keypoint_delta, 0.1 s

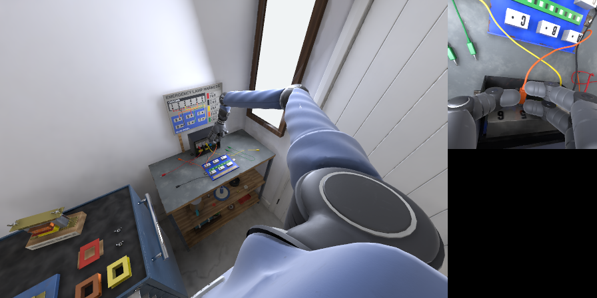R -74 738 906, -29 95 -7, -71 -27 -65, 4, tips 0 -14 159, 15 12 160, -15 13 160. Base. Head -41 41. Camera 1642, 0 67 75, 100 0 0

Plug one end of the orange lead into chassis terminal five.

R500499500495498500501501506t500502499i500498499m500497499 B500500500
